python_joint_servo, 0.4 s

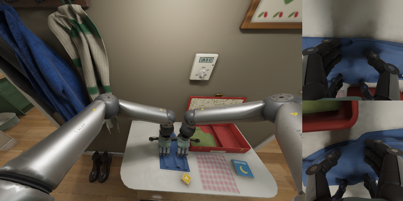R joints 93 32 -125 105 -57 -6 -19, 472 -177 27, 1 0 -100, -100 0 -1, 51, tips 0 -35 145, 23 33 147, 0 33 147, -23 33 147. L joints 85 -3 -113 81 -67 -2 -6, 470 -64 26, 1 0 -100, 100 0 1, 51, tips 0 35 145, 23 -34 147, 0 -34 147, -23 -33 147. Torso joints 781. Base. Camera 141 2 718, 77 4 -64, 5 -100 0
right.servo_j([1.627, 0.551, -2.184, 1.832, -0.986, -0.107, -0.337])
right.gripper.move(0.051)
right.move_thumb(0.000, -0.035, 0.145)
right.move_index(0.023, 0.033, 0.147)
right.move_middle(0.000, 0.033, 0.147)
right.move_ring(-0.023, 0.033, 0.147)
left.servo_j([1.478, -0.049, -1.975, 1.411, -1.162, -0.041, -0.102])
left.gripper.move(0.051)
left.move_thumb(0.000, 0.035, 0.145)
left.move_index(0.023, -0.034, 0.147)
left.move_middle(0.000, -0.034, 0.147)
left.move_ring(-0.023, -0.033, 0.147)
torso.move(0.781)
base.move(0.000, 0.000, 0.000)

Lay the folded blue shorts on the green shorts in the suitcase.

right.servo_j([1.621, 0.550, -2.185, 1.828, -0.982, -0.112, -0.340])
right.move_thumb(0.000, -0.036, 0.145)
right.move_index(0.023, 0.034, 0.147)
left.servo_j([1.475, -0.050, -1.979, 1.404, -1.158, -0.042, -0.107])
left.gripper.move(0.052)
